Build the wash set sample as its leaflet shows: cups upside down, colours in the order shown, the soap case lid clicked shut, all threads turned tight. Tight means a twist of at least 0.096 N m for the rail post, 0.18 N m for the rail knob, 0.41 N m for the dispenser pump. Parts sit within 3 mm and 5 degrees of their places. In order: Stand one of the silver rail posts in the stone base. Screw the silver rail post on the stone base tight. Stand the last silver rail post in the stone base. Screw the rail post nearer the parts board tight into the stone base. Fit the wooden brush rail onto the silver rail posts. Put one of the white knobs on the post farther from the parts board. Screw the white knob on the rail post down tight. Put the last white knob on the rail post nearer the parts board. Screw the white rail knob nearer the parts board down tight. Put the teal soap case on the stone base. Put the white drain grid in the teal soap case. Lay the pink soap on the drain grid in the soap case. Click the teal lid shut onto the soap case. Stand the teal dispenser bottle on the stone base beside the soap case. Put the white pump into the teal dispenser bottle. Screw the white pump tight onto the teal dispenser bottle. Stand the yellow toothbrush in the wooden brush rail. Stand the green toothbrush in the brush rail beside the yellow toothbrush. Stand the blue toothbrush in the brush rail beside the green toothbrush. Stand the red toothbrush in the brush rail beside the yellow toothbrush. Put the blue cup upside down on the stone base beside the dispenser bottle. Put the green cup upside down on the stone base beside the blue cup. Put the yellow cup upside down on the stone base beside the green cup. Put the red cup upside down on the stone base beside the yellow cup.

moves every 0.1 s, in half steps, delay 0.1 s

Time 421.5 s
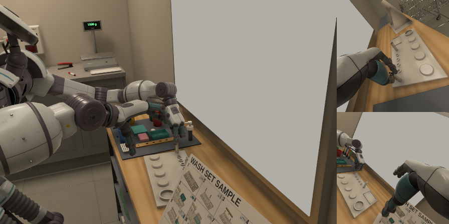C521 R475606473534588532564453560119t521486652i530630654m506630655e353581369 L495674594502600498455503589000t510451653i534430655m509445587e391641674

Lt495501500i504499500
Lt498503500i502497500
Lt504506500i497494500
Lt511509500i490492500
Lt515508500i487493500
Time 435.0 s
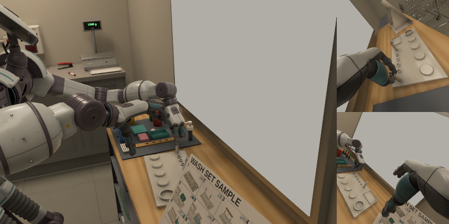C521 R475606473534588532564453560119t521486652i530630654m506630655e353581369 L495674594502600498455503589000t512452653i533428655m509445587e391642674

Lt495500500i504500500
Lt495503500i505498500
Lt499504500i502496500
Lt505507500i495493500
Lt512509500i488492500
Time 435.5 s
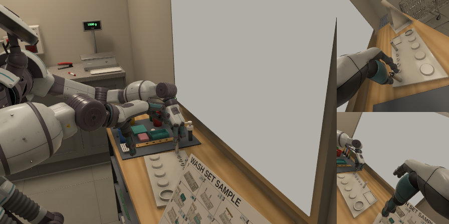C521 R476606473534588532564453560119t521486652i530630654m506630655e353581369 L496674594502600498455503589000t507454653i538427655m509445587e391642674

Lt514507500i486494500
Lt511502499i491499499
Lt506493498i497508498
Lt503485496i502516496
Lt502483496i503517496
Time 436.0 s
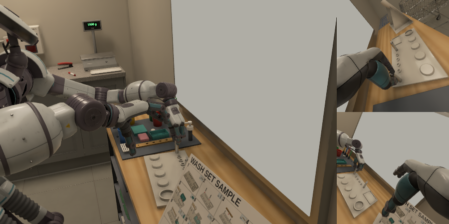C521 R476606473534588532564453560119t521486652i530630654m506630655e353581369 L496674594502600498455503589003t522458653i524423654m509445587e391642674

Lt498484496i503517495
Lt497484496
Lt497483495i503517494
Lt498482495
Lt499482495i504518494
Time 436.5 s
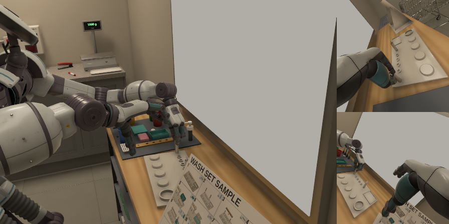C521 R475606473534588532564453560119t521486652i530630654m506630655e353581369 L496674593502600498455503589001t519456653i526425655m509445587e391642674

Lt500481496i504518495
Lt501480496i503519495
hold
Lt505481496i499518494
Lt496498500i504501500
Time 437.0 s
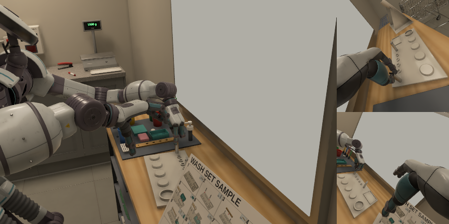C521 R475606473534588532564453560119t521486652i530630654m506630655e353581369 L495674594502600498455503589000t511452653i534429655m509445587e391641674

Lt494501500i505499500
Lt496503500i503497500
Lt502506500i498494500
Lt510508500i491492500
Lt514508500i486492500
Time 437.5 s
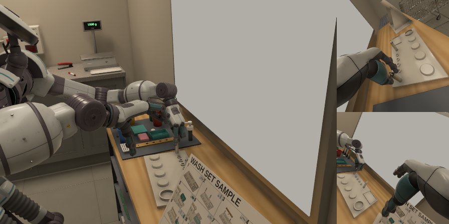C521 R476606473534588532564453560119t521486652i530630654m506630655e353581369 L496674594502600498455503589000t508455654i536426655m509445587e392642674

Lt513504499i489496499
Lt508497499i495504499
Lt504488497i500513497
Lt502483496i502518496
Lt498484496i503517496
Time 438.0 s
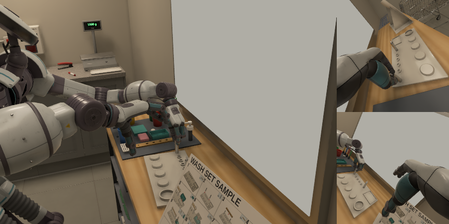C521 R476606473534588532564453560119t521486652i530630654m506630655e353581369 L496674594502600498455503589003t523457653i524424654m509445587e391642674

Li503517495
L500502500t497483495
Lt498482495i503517494
Lt498481495i504518494
Li504518494
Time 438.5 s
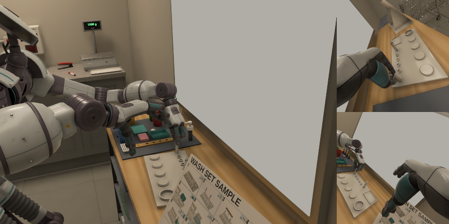C521 R475606473534588532564453560119t521486652i530630654m506630655e353581369 L495674593502600498455503589001t518456653i526425655m509445587e391642674

Lt501480496i503518494
Li501518494
Lt504481497
Lt497497500i503502500
Lt495500500i505500500
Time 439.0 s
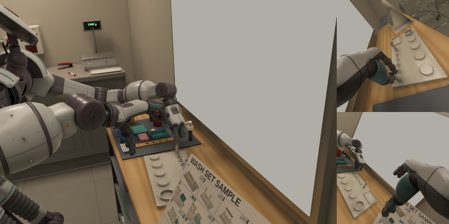C521 R475606473534588532564453560119t521486652i530630654m506630655e353581369 L495674594502600498455503589000t510452654i534429655m509445587e391642674

Lt495501500i505499500
Lt499504500i500496500
Lt507507500i494493500
Lt513508499i488492500
Lt514507499i487494500
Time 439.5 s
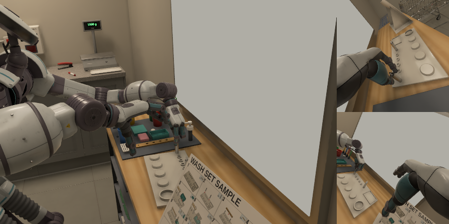C521 R476606473534588532564453560119t521486652i530630654m506630655e353581369 L496675593502600498455503589002t511457654i534424655m509445587e392642673

Lt509501499i492500499
Lt505491498i498510498
Lt503483496i502517496
Lt499483496i503518496
hold
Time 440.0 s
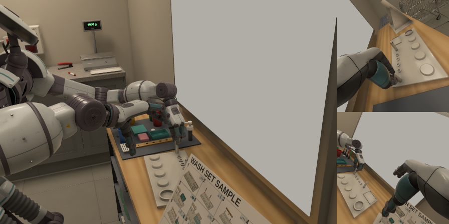C521 R476606473534588532564453560119t521486652i530630654m506630655e353581369 L496675593502600498455503589002t522457653i524424655m509445587e392642673

Lt498484496i503517495
Lt498483495i503517494
Lt499482495i504517494
Lt499481495i504518494
Lt500480495i504518494
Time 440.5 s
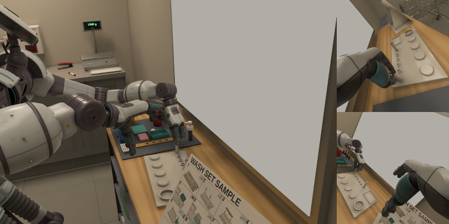C521 R476606473534588532564453560119t521486652i530630654m506630655e353581369 L496674593502600498455503589001t517456653i528426655m509445587e391642673

Lt502480496
Li500518495
Lt496497500i502503500
Lt495499500i503501500
Lt495501500i505499499
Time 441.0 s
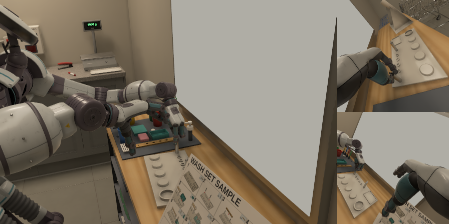C521 R475606473534588532564453560119t521486652i530630654m506630655e353581369 L495674594502600498455503589000t509452653i535430655m509445587e391642674

Lt498502500i502497500
Lt504506500i497493500
Lt511508500i490492500
Lt514508500i486493500
Lt512504500i490498500
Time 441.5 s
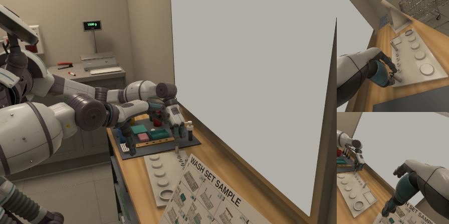C521 R476606473534588532564453560119t521486652i530630654m506630655e353581369 L496675594502600498455503589004t514458654i531422655m509445587e391642674

Lt507495499i496506499
Lt504486497i501514497
Lt502482495i502517495
Lt498484495i503517495
Lt497484495
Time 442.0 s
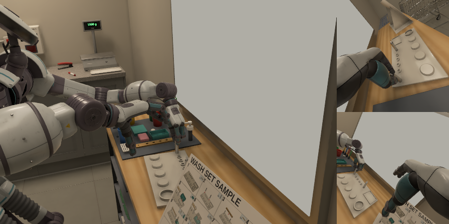C521 R476606473534588532564453560119t521486652i530630654m506630655e353581369 L496675594502600498455503589002t522457653i524424655m509445587e391642674

Lt497483495i503517495
Lt498482495i503517494
Lt499481495i504517494
Lt500480496i504518495
Lt501480496i503518495
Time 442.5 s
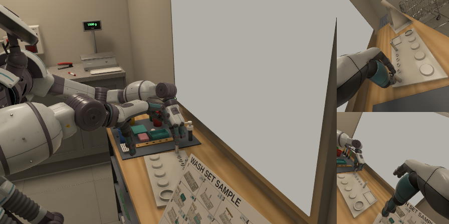C521 R476606473534588532564453560119t521486652i530630654m506630655e353581369 L495675593502600498455503589000t516456653i529426655m509445587e391642674

Lt503480496i501518494
Lt504481496
Lt496498500i502501500
Lt494501500i504499500
Li504498500
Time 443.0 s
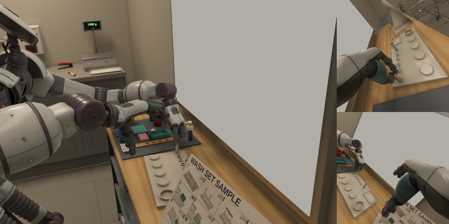C521 R475606473534588532564453560119t521486652i530630654m506630655e353581369 L495674594502600498455503589000t509452654i536430655m509445587e391642674

Lt501505500i500495500
Lt508507500i492492500
Lt514508500i487492500
Lt514506499i488495500
Lt509499498i494502499
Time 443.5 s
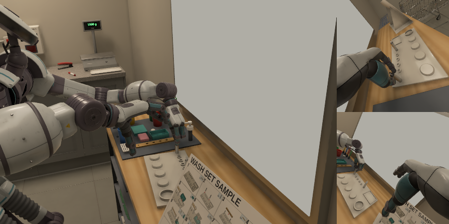C521 R476606473534588532564453560119t521486652i530630654m506630655e353581369 L496674594502600498455503589006t517460654i528421655m509445587e392642673

Lt504489497i499511498
Lt502483496i502518496
Lt498484496i502517495
Lt498484496
Lt498484495i503517494
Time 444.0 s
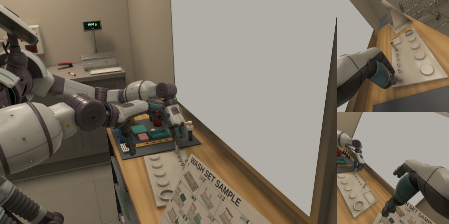C521 R476606473534588532564453560119t521486652i530630654m506630655e353581369 L496674593502600498455503589002t522457653i524425655m509445587e391642674

Lt498483495i504517494
Lt498482495i505518494
Lt499481496i505518495
Lt500480496
Lt502480496i502518494
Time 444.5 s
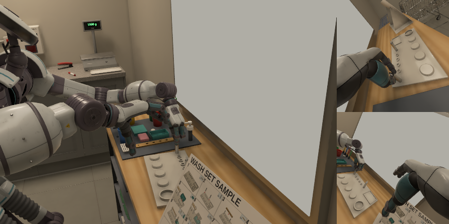C521 R475606473534588532564453560119t521486652i530630654m506630655e353581369 L496674594502600498455503589000t515455653i531427655m509445587e391642674

Li500518494
Lt496497500i503503500
Lt495500500i503500500
Lt495501500i504498500
Lt499503500i501496500
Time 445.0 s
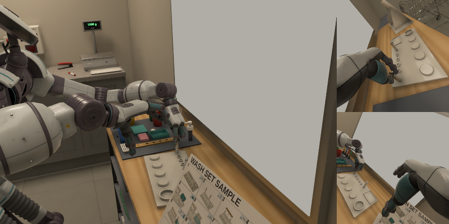C521 R476606473534588532564453560119t521486652i530630654m506630655e353581369 L496674594502600498455503589000t507452654i537430655m509445587e391642674

Lt505507500i495493500
Lt512509500i489492500
Lt514507500i486494500
Lt511502499i491499499
Lt506493498i497508498
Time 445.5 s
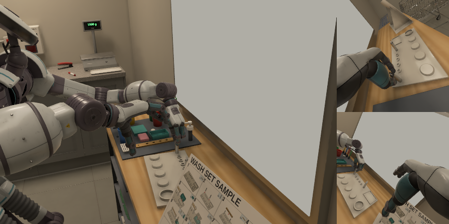C521 R476606473534588532564453560119t521486652i530630654m506630655e353581369 L496675593502600498455503589008t519461654i525421655m509445587e392642673

Lt502485496i501515496
Lt501482496i502517496
Lt498484496i503517496
Lt498484495i503517495
Lt498483495i504517494
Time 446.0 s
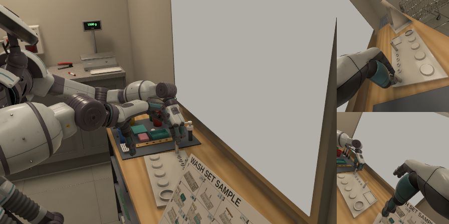C521 R476606473534588532564453560119t521486652i530630654m506630655e353581369 L496674593502600498455503589002t521457653i524425655m509445587e391642674

Lt498482495i504517494
Lt498481495i504518494
Lt500480496i504518495
Lt501480496
Lt503480496i501518494
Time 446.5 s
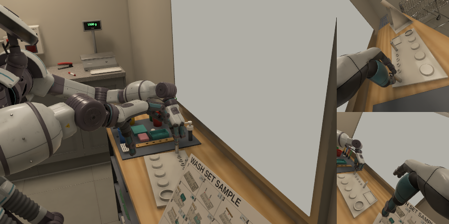C521 R475606473534588532564453560119t521486652i530630654m506630655e353581369 L495674593502600498455503589000t514454654i532428655m509445587e391642674

Li498517494
Lt496498500i503501500
Lt494501500i504498500
Lt496502500i503497500
Lt502506500i498494500
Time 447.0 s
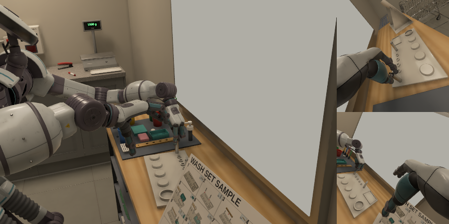C521 R476606473534588532564453560119t521486652i530630654m506630655e353581369 L496674594502600498455503589000t506453654i537429655m509445587e391642674

Lt509508500i491492500
Lt514508500i487493500
Lt513504499i489497499
Lt508497498i495504499
L500502500t504488497i500513498
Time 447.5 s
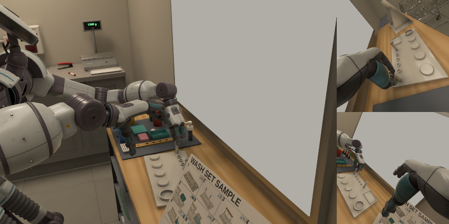C521 R476606473534588532564453560119t521486652i530630654m506630655e353581369 L496674593502600498455503589007t521460653i524421654m509445587e392642673

Lt502483496i502517496
Lt498484496i503517495
Lt498484496
Lt498483495i504517494
hold
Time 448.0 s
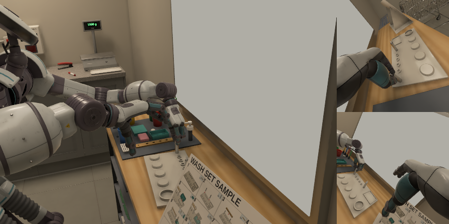C521 R475606473534588532564453560119t521486652i530630654m506630655e353581369 L496674593502600498455503589002t520457653i525424655m509445587e391642674

Lt499482495i504518494
Lt500481496
Lt501480496i503518495
Li502518495
Lt504481497i500518495
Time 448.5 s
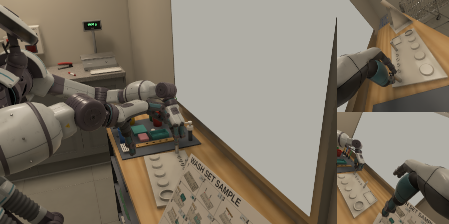C521 R475606473534588532564453560119t521486652i530630654m506630655e353581369 L495674594502600498455503589000t513453653i532427655m509445587e391642674

Lt497498500i503503500
Lt495500500i504499500
Lt495501499i504498499
Lt499504499i500495499
Lt507508500i494492500
